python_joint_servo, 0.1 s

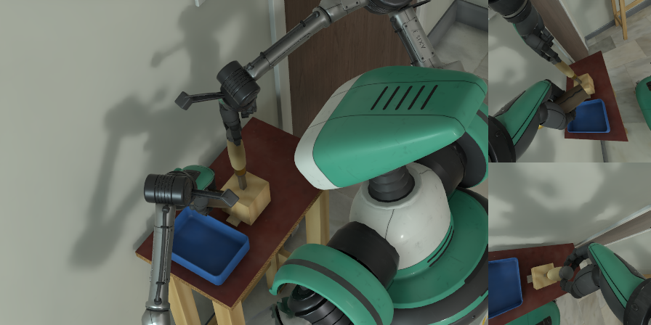R joints 151 23 -113 108 105 -90 117, 473 -48 252, -13 11 -99, 73 -66 -17, 24, tips 16 26 124, 24 66 126, 6 62 124, -10 43 56, -22 42 50. L joints 67 51 -28 128 90 -90 -3, 424 117 224, 0 0 -100, -39 92 0, 0, tips 15 -41 123, 20 -52 124, 5 -47 123, -13 -47 122, -28 -48 108. Torso joints 140. Base. Camera -262 740 1493, 42 -46 -78, -80 -59 -9
right.servo_j([2.640, 0.406, -1.974, 1.891, 1.834, -1.564, 2.035])
right.gripper.move(0.024)
right.move_thumb(0.016, 0.026, 0.124)
right.move_index(0.024, 0.066, 0.126)
right.move_middle(0.006, 0.062, 0.124)
right.move_ring(-0.010, 0.043, 0.056)
right.move_little(-0.022, 0.042, 0.050)
left.servo_j([1.163, 0.897, -0.493, 2.242, 1.574, -1.570, -0.050])
left.gripper.move(0.000)
left.move_thumb(0.015, -0.041, 0.123)
left.move_index(0.020, -0.052, 0.124)
left.move_middle(0.005, -0.047, 0.123)
left.move_ring(-0.013, -0.047, 0.122)
left.move_little(-0.028, -0.048, 0.108)
torso.move(0.140)
base.move(0.000, 0.000, 0.000)

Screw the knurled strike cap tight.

right.servo_j([2.631, 0.471, -1.959, 1.947, 1.768, -1.487, 1.836])
right.gripper.move(0.027)
right.move_thumb(0.016, 0.024, 0.124)
right.move_index(0.024, 0.069, 0.125)
right.move_middle(0.006, 0.065, 0.124)
right.move_ring(-0.011, 0.043, 0.056)
right.move_little(-0.021, 0.042, 0.051)
left.servo_j([1.162, 0.896, -0.496, 2.242, 1.571, -1.569, -0.049])
left.move_thumb(0.014, -0.051, 0.119)
left.move_index(0.021, -0.045, 0.122)
left.move_middle(0.004, -0.046, 0.122)
left.move_little(-0.027, -0.047, 0.108)
torso.move(0.141)
